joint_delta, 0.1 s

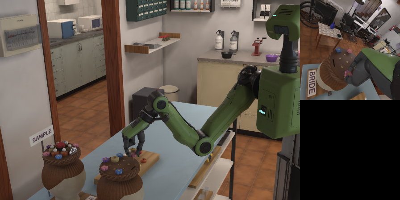R joints 39 2 105 -106 -2, 606 -172 1082, 3 -5 -100, 100 2 3, 8, tips 15 31 124, 15 63 125, 7 45 62, -11 43 56. Torso joints 762. Base. Camera 979 1012 1734, -33 -88 -33, -93 36 -3

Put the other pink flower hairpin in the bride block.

R492500500508502492t505529488i505472488m500500500r500500500 B500500500
